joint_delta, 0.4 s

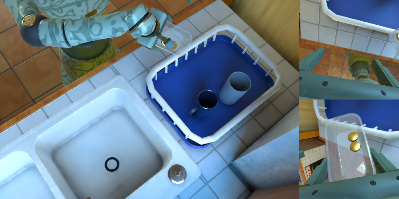R joints 107 11 -81 67 143 -91 63, 540 65 1130, -8 57 -82, 33 -76 -56, 90. L joints 135 45 -109 89 158 -122 84, 501 273 1170, 0 0 -100, 0 -100 0, 110. Torso joints 306. Camera 930 -351 1889, -27 29 -92, 61 79 6

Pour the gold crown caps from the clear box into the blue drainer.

R494475492430527501548495
